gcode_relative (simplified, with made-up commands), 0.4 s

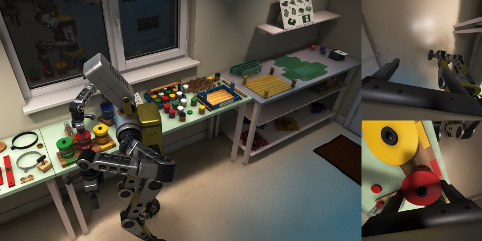R 325 -234 131, 1 0 -100, -12 99 0, 92. L 221 413 335, 0 0 -100, 0 -100 0, 110. Base. Camera 72 1206 1307, -20 -76 -62, -97 24 1

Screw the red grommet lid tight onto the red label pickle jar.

T1 G91 G1 X0.1 Y-0.3 Z-0.3 A0.0 B0.0 C-46.0 S82.2
